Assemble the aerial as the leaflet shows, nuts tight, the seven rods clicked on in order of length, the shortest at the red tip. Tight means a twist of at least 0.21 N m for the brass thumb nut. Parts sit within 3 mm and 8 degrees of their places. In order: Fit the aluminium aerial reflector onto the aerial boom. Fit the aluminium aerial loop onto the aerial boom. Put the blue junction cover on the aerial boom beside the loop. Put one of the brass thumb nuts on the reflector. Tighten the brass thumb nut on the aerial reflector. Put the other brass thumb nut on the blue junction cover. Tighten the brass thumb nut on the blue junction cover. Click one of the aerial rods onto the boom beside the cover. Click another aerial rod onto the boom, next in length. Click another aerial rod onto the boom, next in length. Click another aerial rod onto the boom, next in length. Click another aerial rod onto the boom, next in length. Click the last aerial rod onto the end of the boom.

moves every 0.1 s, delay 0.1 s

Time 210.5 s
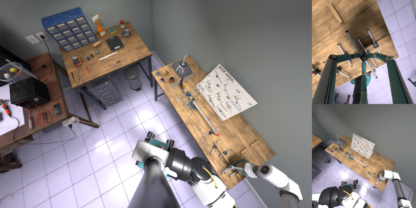C569 R644736218500600500448500414019t500482698i511506699m485508699e601625147

R459492565e536513528
R460492565e540519533
R461492566e543525539
R463492567501500501500e544531546
R464492568
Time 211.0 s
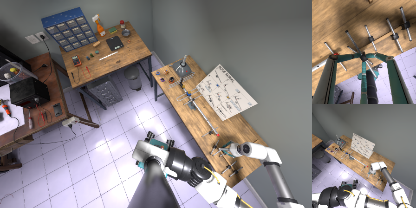C569 R626733248500600501448501414019t500482698i511506699m485508699e618631161

R465492569
R466492569
R468492569
R470491570501500500500
R471491571
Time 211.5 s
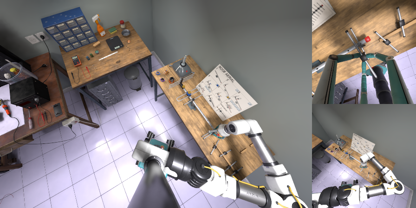C569 R612730278499600501448501414019t500482698i511506699m485508699e636650189

R472492571
R473492571e502530583
R473492571i479488491m522489491e496522580
R474491571501500500500
R475491569
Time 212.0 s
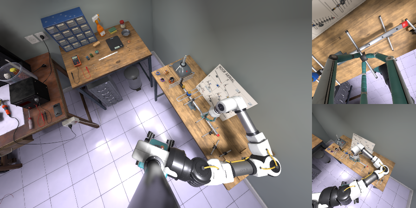C569 R600727310498600502448500414019t500482698i511506699m485509699e641666227

R476492565t500516495i477487490m523488490
R480496556t500517495i476486489m525487490
R485503541t500518494i474486488m526486489
R490508525
R495510511
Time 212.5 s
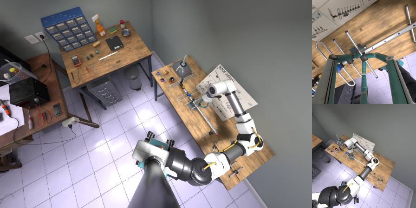C569 R592726335498600502448500414019t500482698i511506699m485509699e634671255

R498508503
R499505500
hold
R498500499501500500500
hold
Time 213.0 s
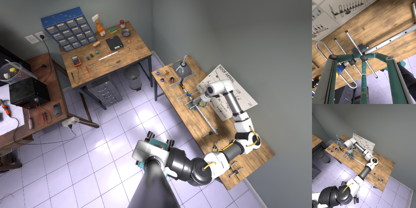C569 R592729337498600502448501414019t500482698i511506699m485509699e632672257

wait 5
R498498499
hold
hold
R499499499
R499499499
hold
R498501499499500499500m527487488
R497506500499501499500
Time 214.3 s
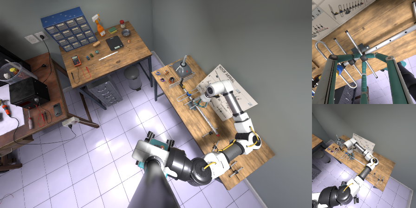C569 R591729337498600503448502414019t500482698i511506699m485509699e633672257

R496510500499502499500
R497511500
R498510500
R499509500
R499507499
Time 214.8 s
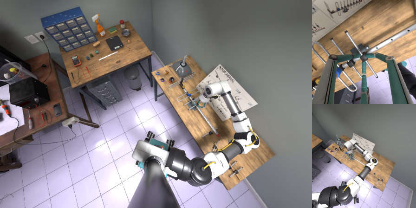C569 R591733337499600502447501415019t500482698i511506699m486509699e632674257

hold
R499502499t500518494i472485487m528485488
Rt500521493i469484485m530484486
hold
hold
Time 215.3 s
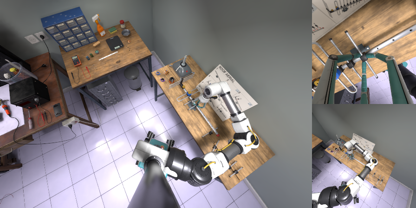C569 R591735337499600502447501415019t500482698i511506699m486509698e632675257

R499507499
R499511499
R499512499
R499510499
R499503499t500522492i471483486m529483487
R499497499
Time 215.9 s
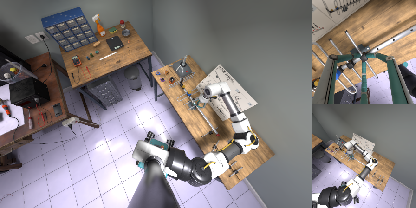C569 R592736338499600503447502415018t500482698i511506698m486509698e632675258

R499496499
hold
hold
hold
hold
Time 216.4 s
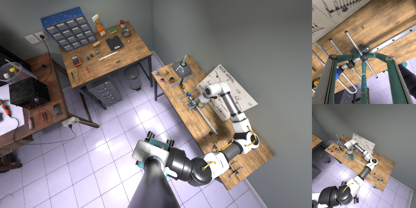C569 R591735337499600502447501415019t500482698i511506699m486508699e632675257

Rt500511497i485492494m515491495
Rt500501500i500500501m501500500
Rt500499500i501500500m499500500
Rt500499500i501501500m499501500
Rt500498499i501501499m499501499
Rt500498499i502501499m498501499
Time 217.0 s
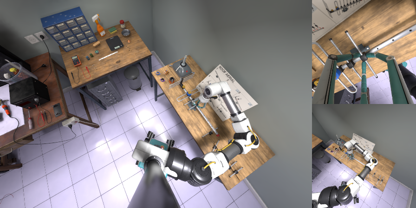C569 R591735337499600502447501415024t500479699i513507699m483509699e632675257

Rt500498500m498501500
Rm499501500
R499492498
R499480495
R501476486i501501500m499501500
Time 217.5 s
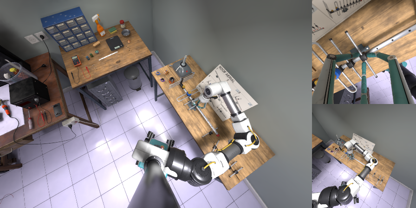C569 R591733336499600502447501415028t500477698i515508699m482511699e632674257

R504484473i505503501
R508497455499500500500t500500501i505503501m498501501
R512506440i504503501
R514510430t500499501
R515511426499501500500i501501500
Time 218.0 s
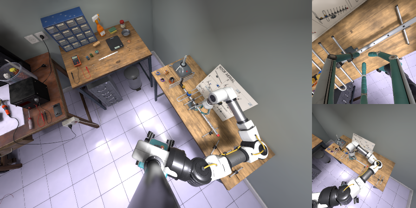C569 R595730319499600502447501415034t500477699i520511700m479512700e637672245

R515512425
R514512425
R513512427498500500500
R513510431
R510512443
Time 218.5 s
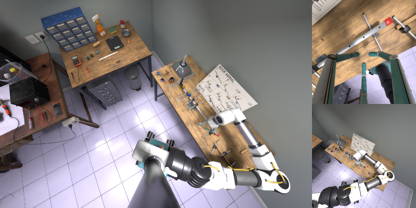C569 R601736287500600501446501416035t500476700i521512700m479512700e641663210

R507517459499500500500
R504519475
R501516489
R500511497
R499506499
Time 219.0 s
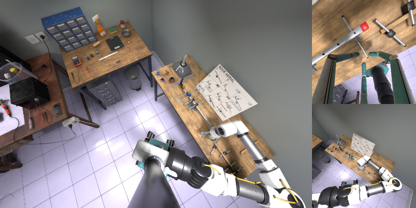C569 R604743273500600500446500416035t500476700i521512700m479512700e638653193

R499502500
hold
hold
R499510500
R499520500
R498527499
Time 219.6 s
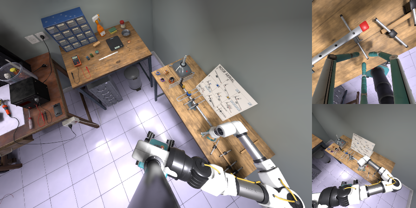C569 R605746273500600500446500416035t500476700i521512700m479512700e638654193

R498524499
R498515499
R499507500
hold
hold
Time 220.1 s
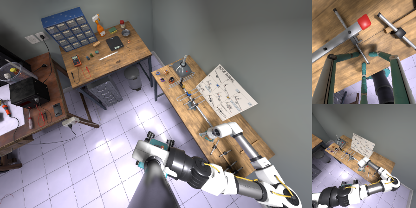C569 R605755273500600500446500416035t500476700i521512700m479512700e638657195

hold
Rt500503500i498499500m503498500
Rt500505500i496497500m505497500
Rt500505500
Rt500505500i496498500m505497500
Rt500505500i496498500m505497500
Rt500505500i496498500m505497500
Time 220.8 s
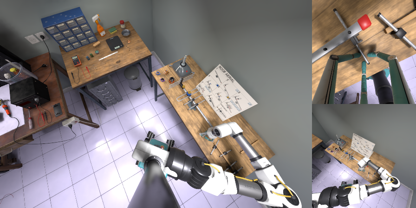C569 R605755273500600500446500416024t500482700i517509699m485509700e638657195

Rt500505500i496498500m505497500
Rt500505500i496498500m505497500
Rt500505500i496498500m505497500
Rt500505500i499500500m505497500
Rt500506500m501500500
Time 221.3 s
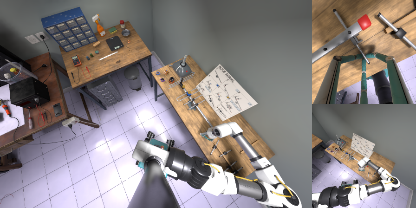C569 R605755273500600500446500416009t500490700i512507700m492504700e638657195

Rt500506499
Rt500503498i494496498m505498498
Rt500506497i489493496m511494496
Rt500509496i484490494m515491494
Rt500510496i486491494m514491493
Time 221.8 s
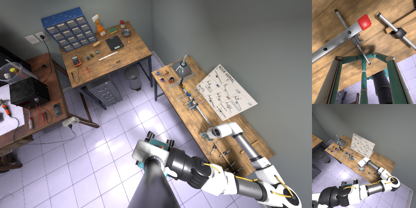C569 R605755273500600500446500416002t500494699i510506699m496503699e638657195

R497499498
R490498495
R481498490
R475498487t500499501i501501501m501499500
R472499486t500502501i499499501
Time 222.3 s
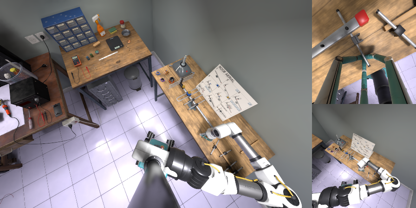C569 R602754271500600500446500416000t500496698i506503698m497503699e638657194

R473499487i499499501m502498500
R476499488i497498501
R484499492i496498500
R492499496i498499499
Rt500508497i493496496m509494496
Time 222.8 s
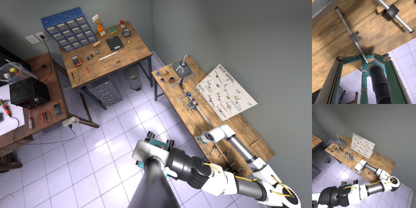C569 R592754266500600500446500416000t500495700i506504700m495504700e639657195

R498499500t500512496i487493494m514491494
Rt500513494i485491493m516490492
Rt500512495i486492494m515490493
Rt500504497i493496496m507494495
Rt500490499i505503499m494502498
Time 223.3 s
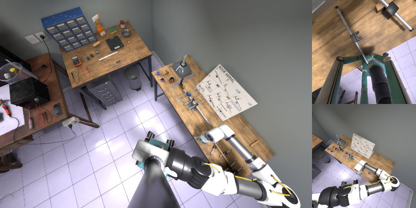C569 R591755266500600500446500416000t500497699i505503699m496504700e639658195

Rt500482500i514508500m485507499
Rt500483501i514508501m485508501
hold
hold
Ri501501500
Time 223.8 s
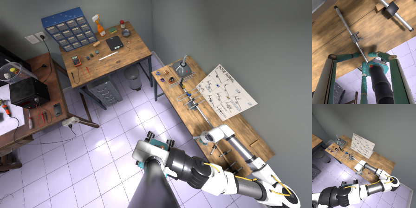C569 R591755266500600500446500416031t500478699i519511699m481511699e639658195

R499497500
R500486500500498500500
R501475501499494500500m499500500
R507471504496483501500
R513475507493471502500
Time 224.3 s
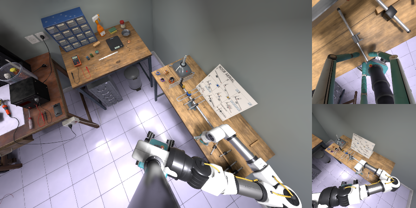C569 R592751266500600500448500415033t500477699i520512699m480511700e638656194

R519479512490458503500
R522481514488450502500
R522482514488447501500e505514531
R520486512488450499500
R515495509491461498500
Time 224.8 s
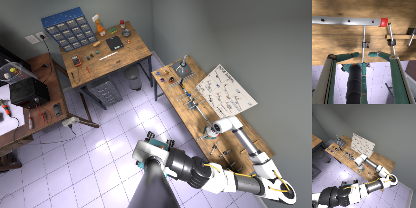C569 R600741270501599485507485401033t500477699i520512699m480511700e640661202

R509505506494473497500
R505510503497485498500
R501510500
R499506499
R498503499
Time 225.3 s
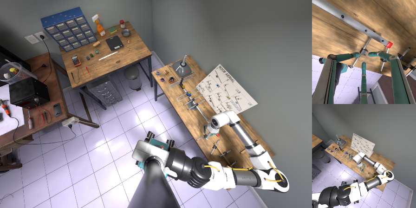C569 R606742272511597479545476414033t500477699i520512699m480511700e641664210

hold
hold
hold
R502510499500501499500
R504520499500503499500
R503524499
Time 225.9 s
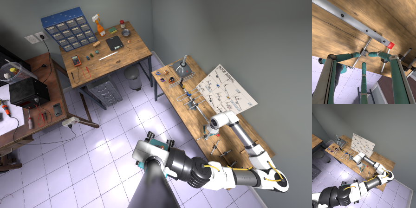C569 R606744272511597479544476414033t500477699i520512699m480511700e641665210

R501520500
R499513499
R499507499
R499503499
R499501500
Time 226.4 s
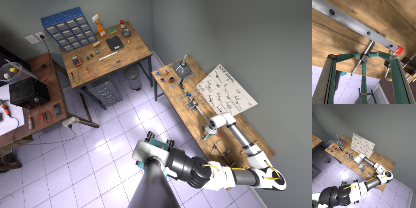C569 R607753271511597478542476413033t500477699i520512699m480511700e640667210

hold
hold
hold
Rt500504500i496498500m505498500
hold
Rt500505500i496498500m505498500
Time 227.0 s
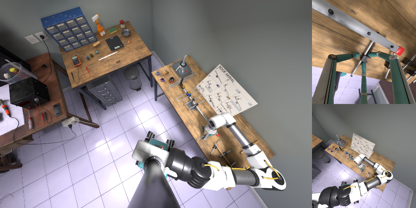C569 R607753272511597478542476413029t500479699i518511699m482510700e640667210

Rt500504500i500499500m501500500
Rt500504500i501500500
Rt500504500
Rt500504500
Rt500505500i499500500
